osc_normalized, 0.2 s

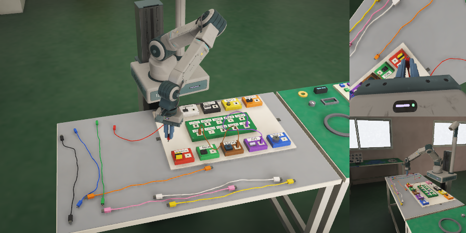R 518 -147 173, 4 -3 -100, -67 -74 0, 11. Base. Camera 1670 -578 1241, -73 29 -62, 37 93 0

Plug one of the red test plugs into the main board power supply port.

[-0.107, 0.295, -0.003, 0.131, 0.153, 0.018, 1.00, 0.000, 0.000, 0.000]
